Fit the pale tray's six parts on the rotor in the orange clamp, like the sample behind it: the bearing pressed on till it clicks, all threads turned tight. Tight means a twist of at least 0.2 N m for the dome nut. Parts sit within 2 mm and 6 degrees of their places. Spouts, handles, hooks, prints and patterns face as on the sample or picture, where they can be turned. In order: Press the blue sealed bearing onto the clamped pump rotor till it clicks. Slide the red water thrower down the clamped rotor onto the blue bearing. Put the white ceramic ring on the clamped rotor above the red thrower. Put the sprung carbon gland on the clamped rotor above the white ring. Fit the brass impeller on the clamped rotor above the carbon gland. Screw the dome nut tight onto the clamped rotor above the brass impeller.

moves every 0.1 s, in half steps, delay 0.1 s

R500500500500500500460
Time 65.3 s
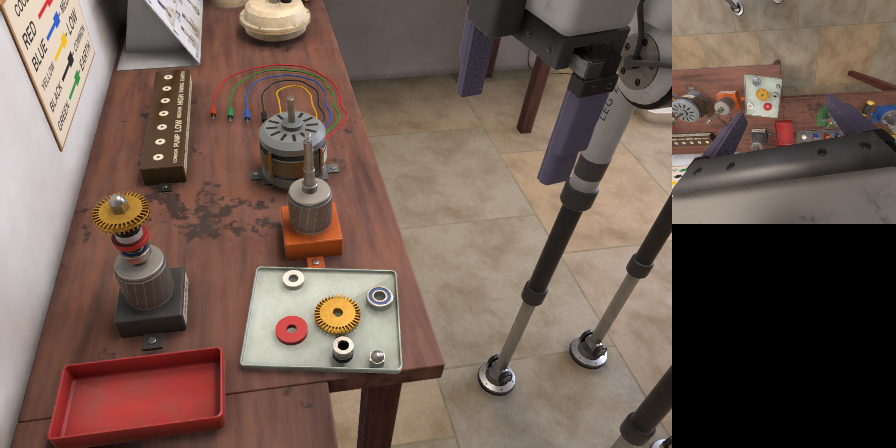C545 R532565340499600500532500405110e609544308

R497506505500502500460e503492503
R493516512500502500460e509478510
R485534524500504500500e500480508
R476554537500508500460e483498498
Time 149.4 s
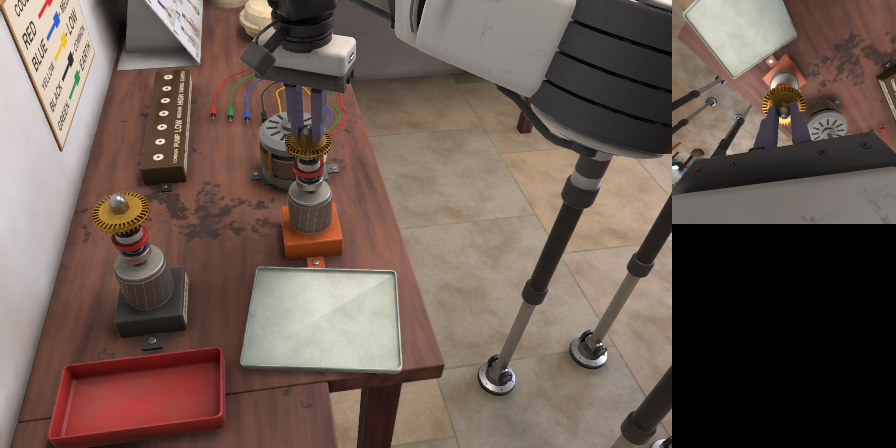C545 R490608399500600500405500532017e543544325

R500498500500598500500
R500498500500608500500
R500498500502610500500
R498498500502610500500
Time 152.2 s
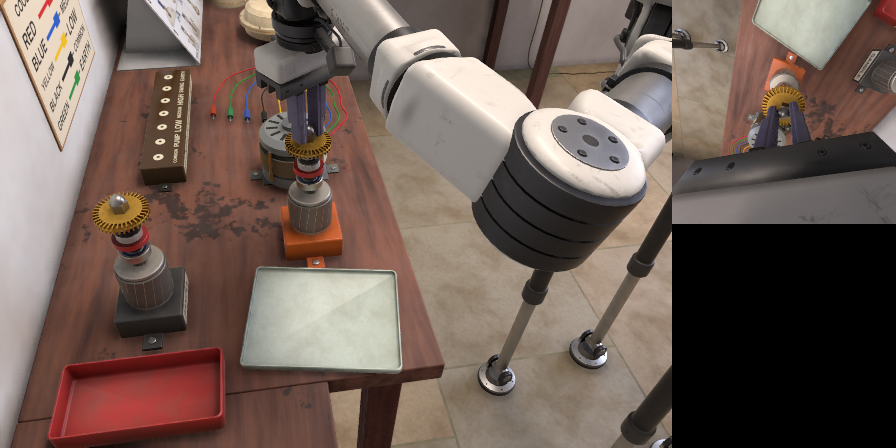C545 R490608399500600500425500433017e537566323

R500498500500500500511
hold
hold
hold
hold
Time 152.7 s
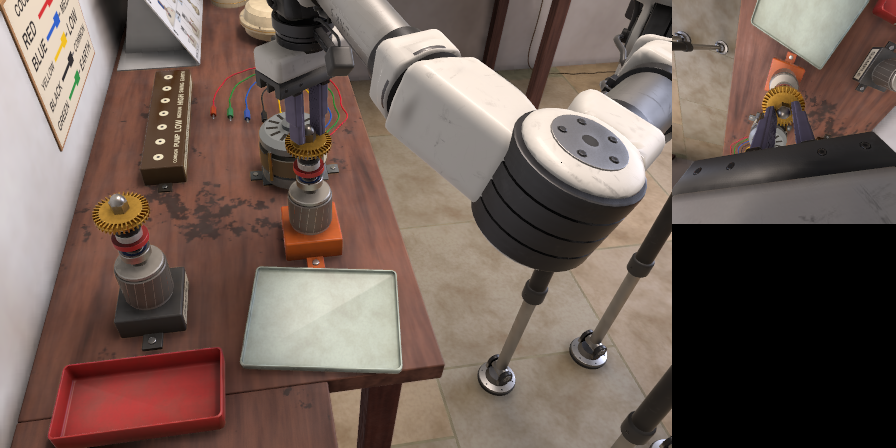C545 R490608399500600500425500434028e537566323

hold
R500500500500492500500
R500500500500454500500
R500500500500412500500
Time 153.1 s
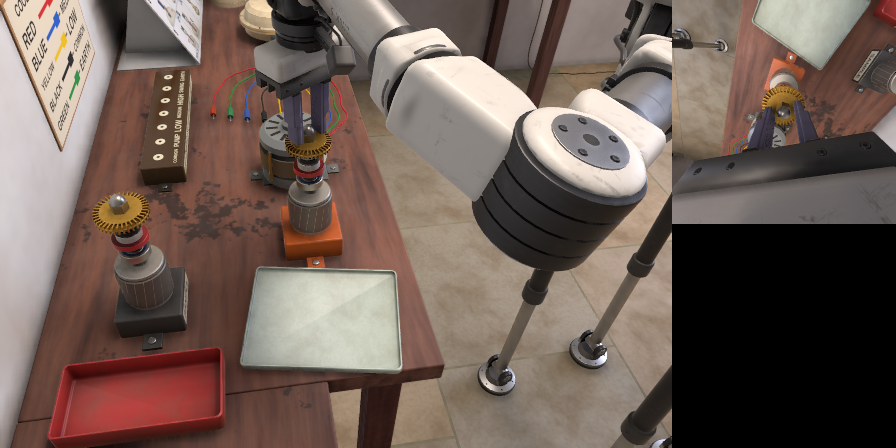C545 R490608399500600500429500430028e537565323

R500500500500390500500
R500500500500386500500
R500500500500384500500
R500500500500384500500
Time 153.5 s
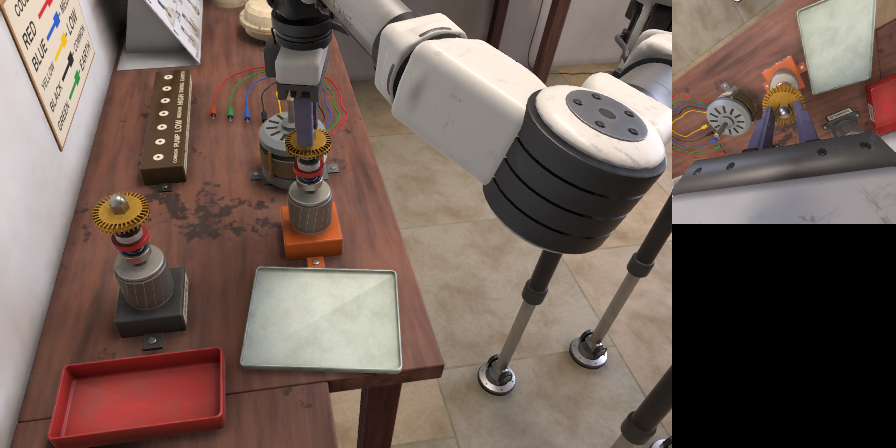C545 R490608399500600500500500400028e539561323

R500500500500386500500
R500500500500386498500
R500500500500384498500
R500500500498384500500
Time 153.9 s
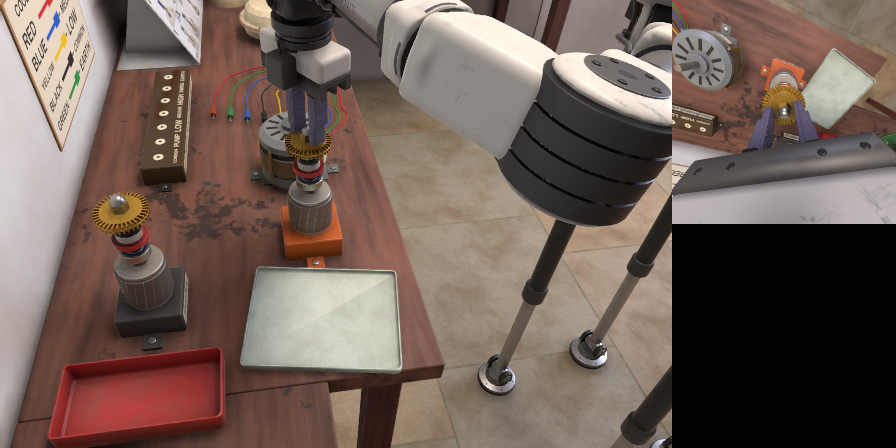C545 R490608399500600500574500433028e540555323

R502500500498386500500
R500500502500386500500
R500500500500386500500
R500500500498386500500e507472504
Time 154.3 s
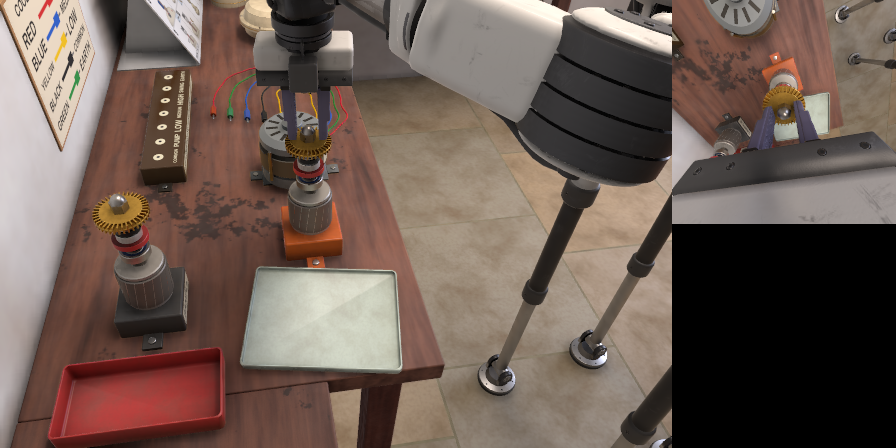C545 R490608399500600500599500510028e541548324

R500500500498384500500e502496500
R500500500500384500500
R500500500500386500500e500506498
R500500500498386500500e500504498
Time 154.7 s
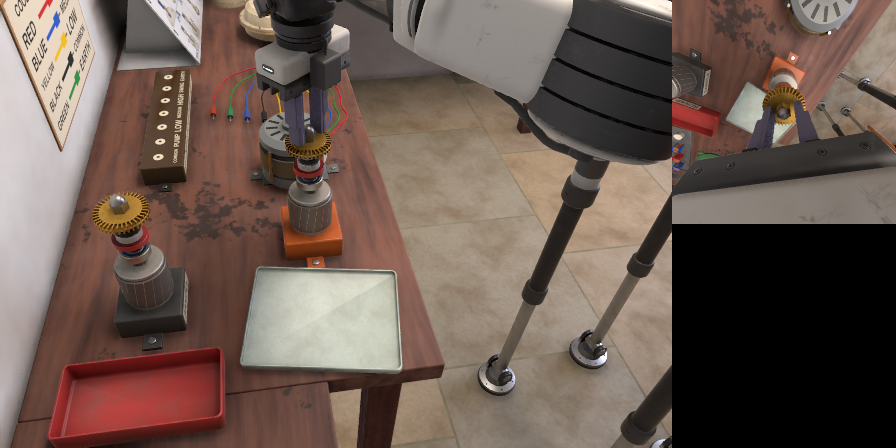C545 R490608399500600500559500581028e542545325

R500502500498386500500e500498500
R500500500498392500500e500504498
R500498500500430500500
R500500500500474500500
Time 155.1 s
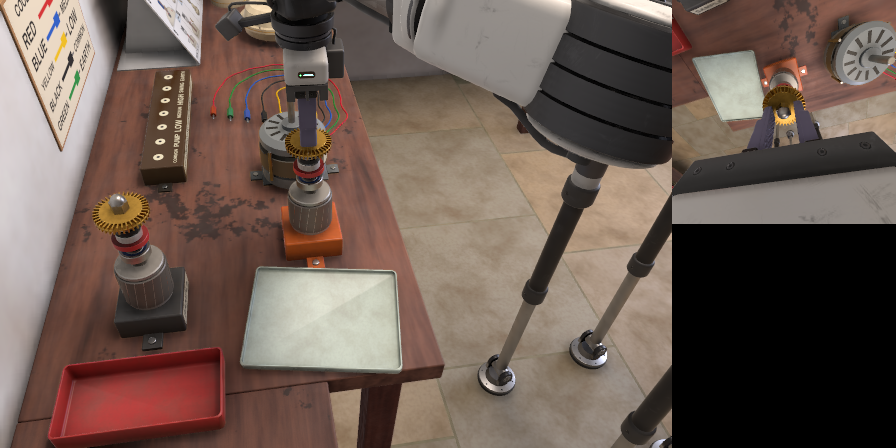C545 R490608399500600500485500599028e542545325

hold
hold
R500500500500500500472
hold
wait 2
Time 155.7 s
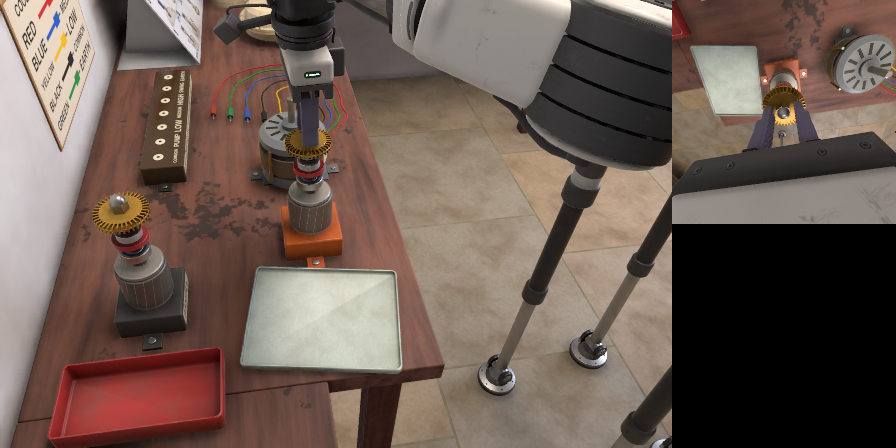C545 R490608399500600500480500598028e542545325

hold
hold
R500500500500524500500
R500500500500564500500
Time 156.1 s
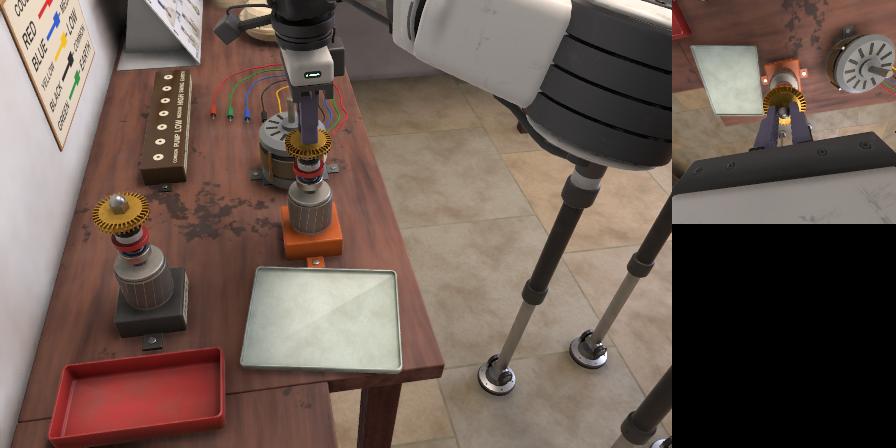C545 R490608399500600500481500598017e542545325

R500500500502594500500
R500500500502604500500
R500500500502604500500
R500500500502604500500
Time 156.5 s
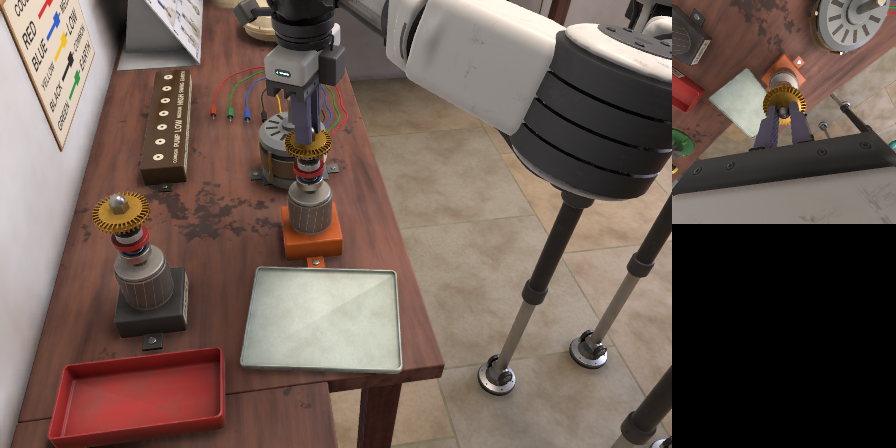C545 R490608399500600499546500589017e541550324

R500500500502606500500
R500500500502606500500
R500500500502606500500
R500500500502604500500
